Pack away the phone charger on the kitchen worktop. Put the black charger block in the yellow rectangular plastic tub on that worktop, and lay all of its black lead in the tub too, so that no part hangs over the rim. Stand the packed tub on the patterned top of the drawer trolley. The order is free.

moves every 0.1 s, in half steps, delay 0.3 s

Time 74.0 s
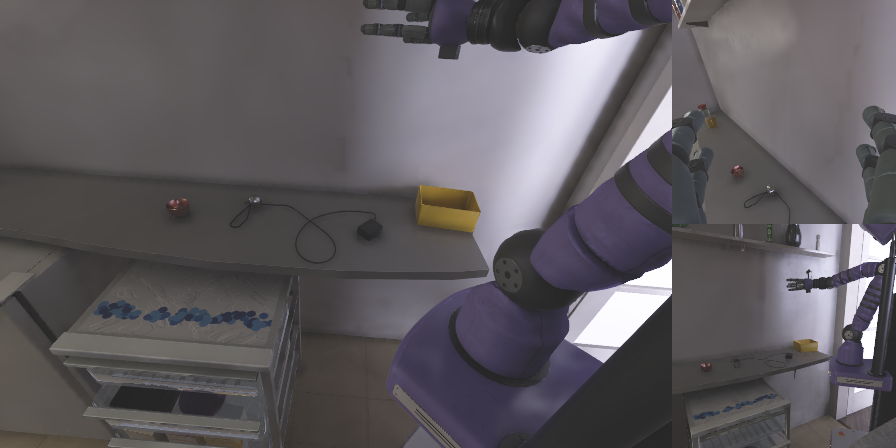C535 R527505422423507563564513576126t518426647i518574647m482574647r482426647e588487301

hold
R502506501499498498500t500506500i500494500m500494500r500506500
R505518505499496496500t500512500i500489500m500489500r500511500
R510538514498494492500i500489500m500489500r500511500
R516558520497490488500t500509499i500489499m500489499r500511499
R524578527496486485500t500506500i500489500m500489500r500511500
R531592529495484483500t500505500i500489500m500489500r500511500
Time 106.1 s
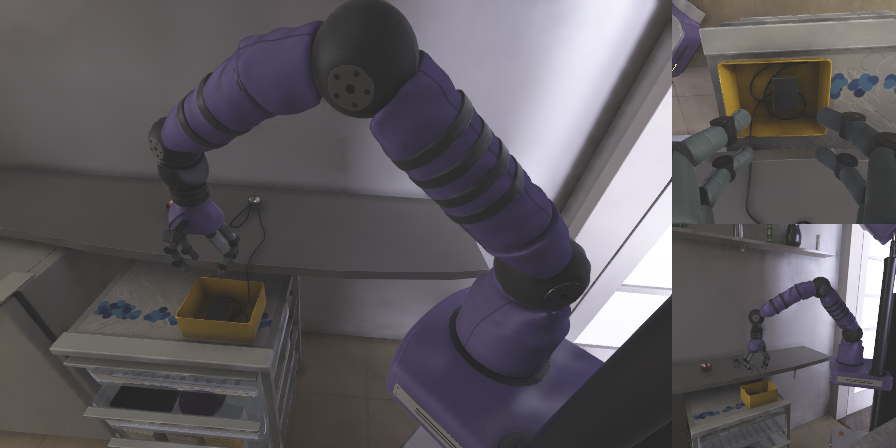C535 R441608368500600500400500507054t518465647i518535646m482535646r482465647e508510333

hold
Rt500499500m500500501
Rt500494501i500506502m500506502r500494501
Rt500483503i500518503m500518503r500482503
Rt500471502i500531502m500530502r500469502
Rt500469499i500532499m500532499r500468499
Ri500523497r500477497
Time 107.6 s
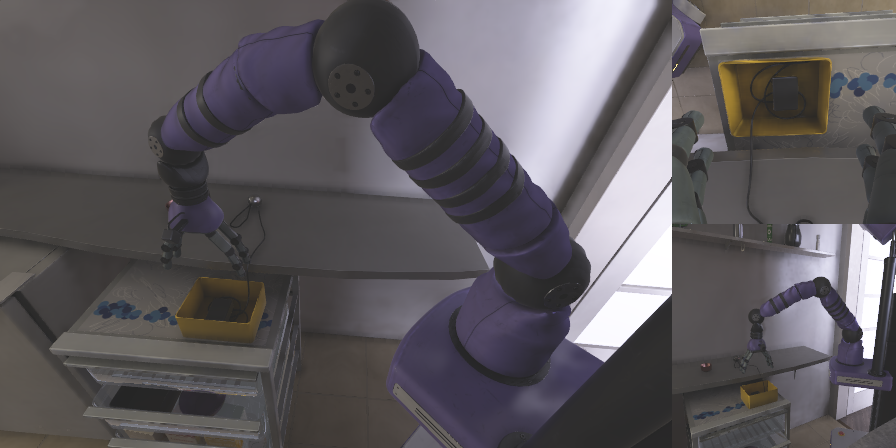C535 R441608368500600500400500509126t518426647i518574647m482573647r482426647e508510333

R505504534500548500500t500505500i500489500m500489500r500511500
R505506534500550500500t500505500i500489500m500489500r500511500e488514501
R506504536500550500500t500505500i500488500m500488500r500512500e488516501
R505504534500550500500t500507500i500488497m500489497r500512497
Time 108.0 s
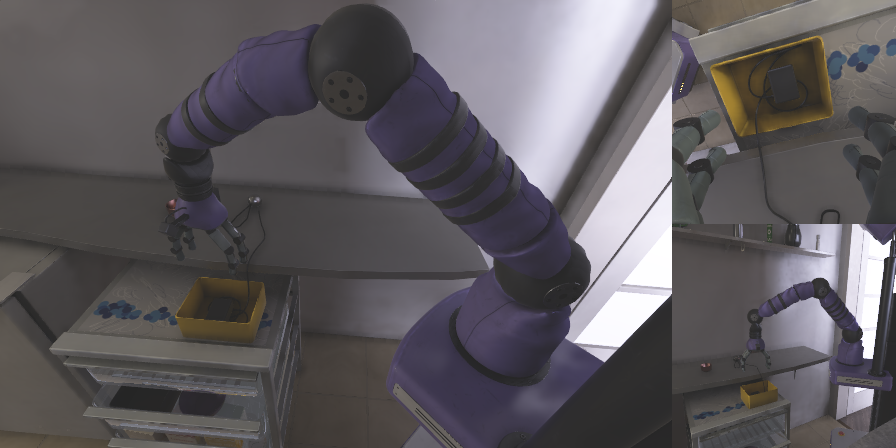C535 R442608372500600500404500529106t518439647i518562647m482561647r482438647e507511334

R508504535500552500500t500508500i500488493m500489493r500511493
R507504533500550500500t500508500i500488487m500488487r500512487
R508502535500550500500t500508497i500488486m500488486r500512486
R508504535500550500500t500509493i500490490m500489490r500511490
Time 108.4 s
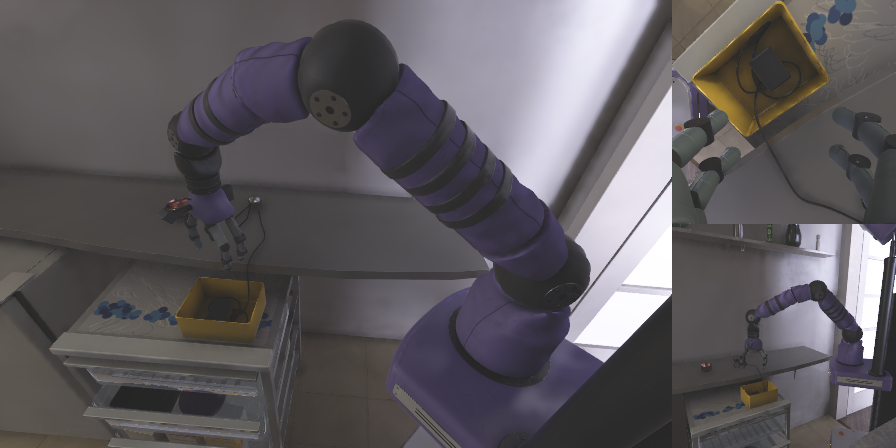C535 R443610381500600500425500566083t518447647i518546646m482546646r482454646e505514335

R507504533500550500500t500509490i500490495m500489495r500510495
R507502533500548500500t500510488i500490499m500490499r500510499
R510502535502548499500t500511490i500495500m500495500r500505500
R510502535500550500500t500509494i500495500m500495500r500505500e489516505
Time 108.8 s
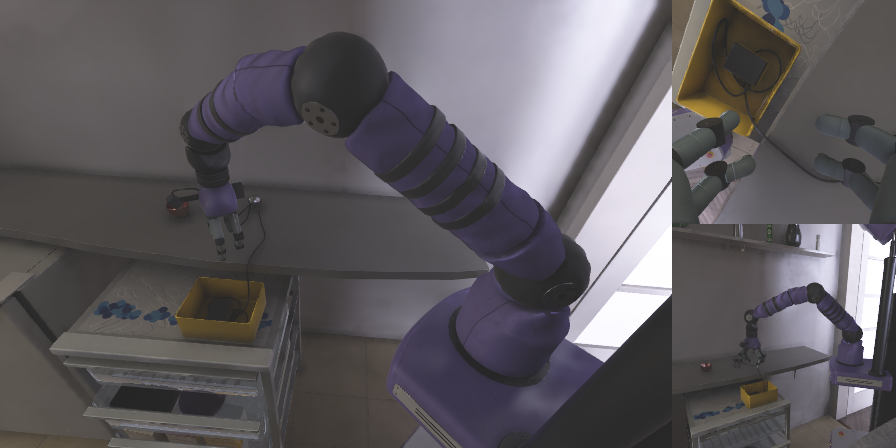C535 R445611389500600500456501590057t518458644i518530632m482531632r482470632e503517338

R509502533500550500500t500508497i500496500m500496500r500504500
R509502533500548500500t500507499
R509502533500548500500t500506500
R512502534500548500500t500504500
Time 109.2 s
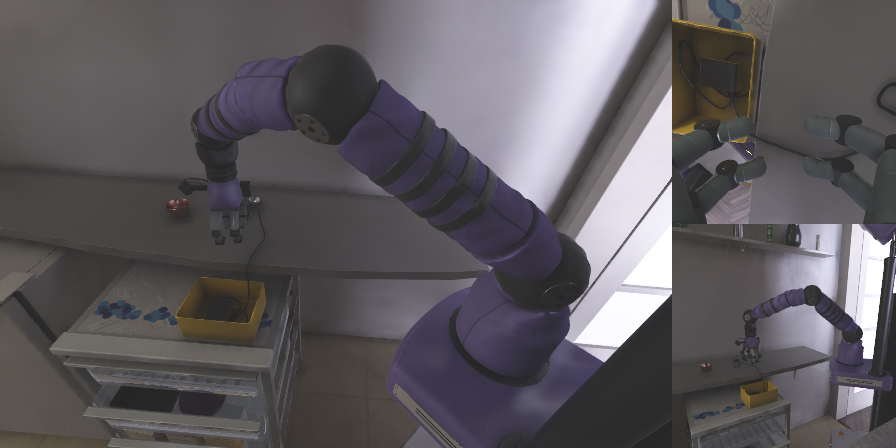C535 R447611396500600500492501600035t518471631i518522631m482523631r482478631e500520340

R512502534502548499500t500501500
R514500534502548499500t500502499i500495498m500495498r500505498
R513500532500546500500t500502500i500500501m500500501r500499500
R514500534500546500500i500501500m500501500r500499500
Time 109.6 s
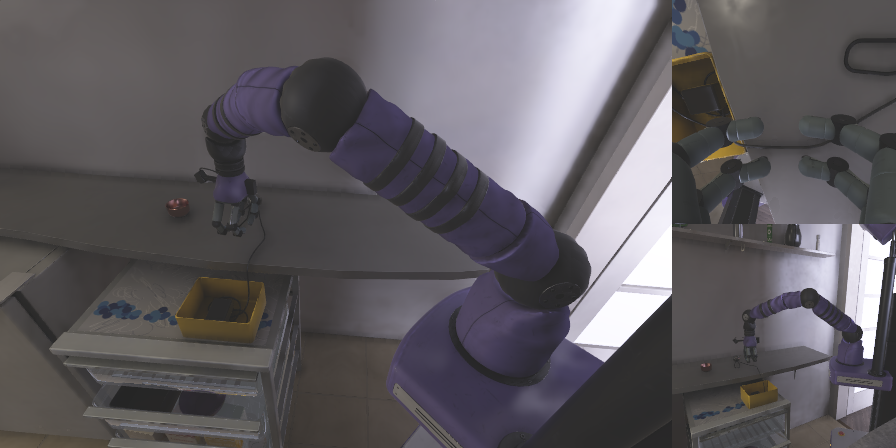C535 R449612403500600499529501596025t518478631i518519630m482519631r482481630e499523343

R514500534500546500500e493518512
R511500532500546500500m500501500
R513504532500546500500
R513508532500544500500
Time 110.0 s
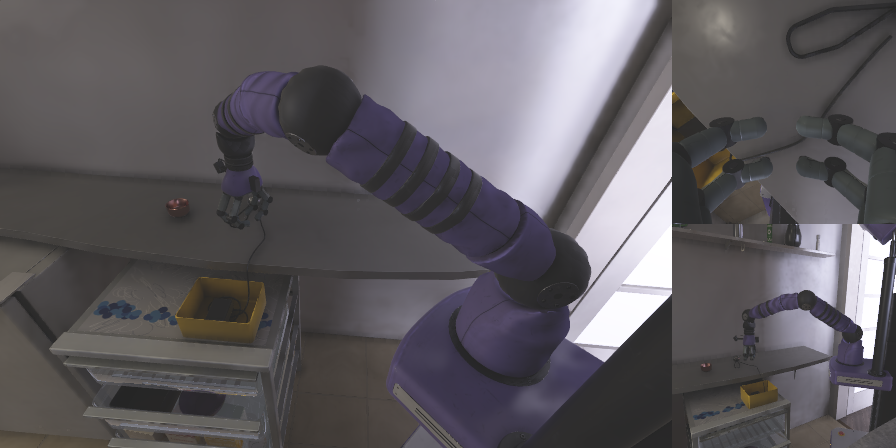C535 R452612411500600500561500579021t518481630i518518630m482518631r482482630e498526346

R512512528500540500500
R508518523502534499500
R509524518502526499500
R506526513500518500500
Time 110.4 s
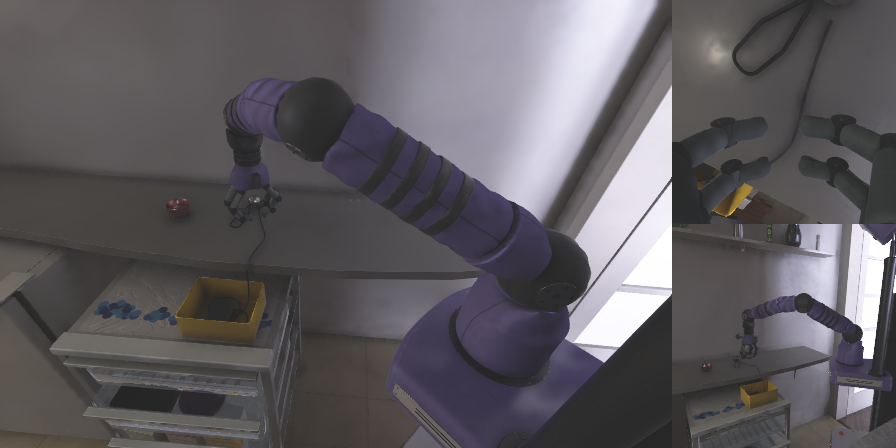C535 R454613418500600499584500554022t518481631i518519630m482519631r482481630e496530350

R504524507500510500500
R501518502500504500500
R500510500
R501504502
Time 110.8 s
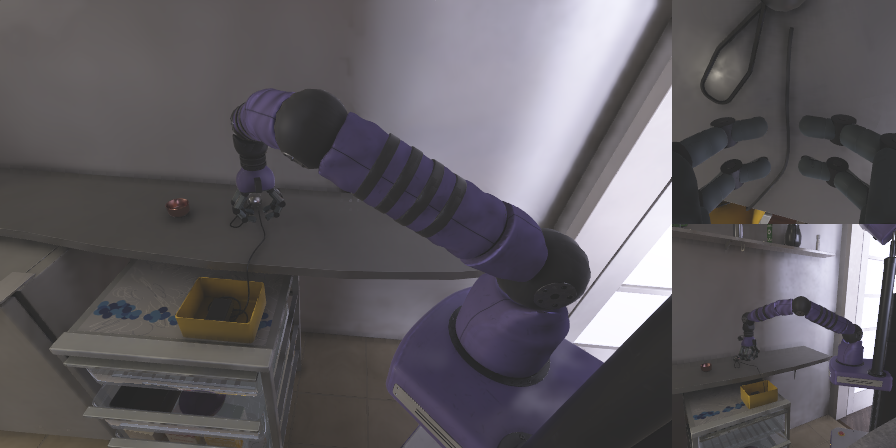C535 R456618422501600500594500535022t518481631i518519630m482519631r482481630e495533352

hold
hold
hold
R501500498t500501500i500499500m500499500
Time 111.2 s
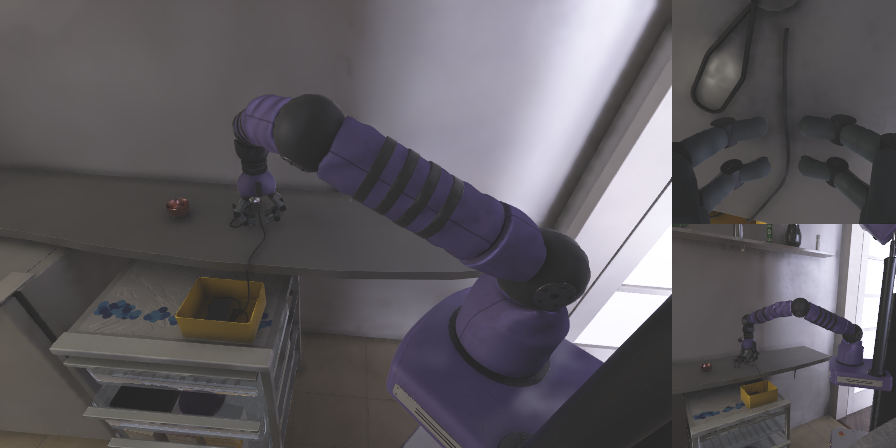C535 R456621423501600500594500533022t518481631i518519630m482519631r482481630e494535353

R503506497501502502500t500505498i500494497m500493497r500506497
R503508495t500502500i500498500m500498500r500502500
R503508495t500503498i500495498m500495498r500505498
R505508495t500499501i500501502m500501502r500499502
R505510495t500502499i500496499m500496499r500503499
